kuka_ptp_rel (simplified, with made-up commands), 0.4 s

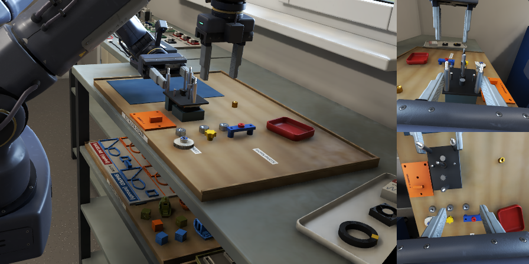R joints -10 50 30 66 -37 80 -47, 544 -8 135, 0 6 -100, 100 0 0, 60. L joints 21 51 3 86 56 80 41, 510 116 80, -1 -99 -13, -100 1 0, 65. Torso joints 409. Camera 37 -844 405, 45 80 -39, 88 -46 8

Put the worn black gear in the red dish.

R: PTP_REL {A1 -6.66, A2 2.34, A3 1.45, A4 -0.53, A5 1.44, A6 -2.06, A7 7.35}
R: GRIP(14.6)
L: PTP_REL {A1 0.00, A2 0.05, A3 0.00, A4 -0.02, A5 0.00, A6 -0.02, A7 -0.02}
L: GRIP(55.4)
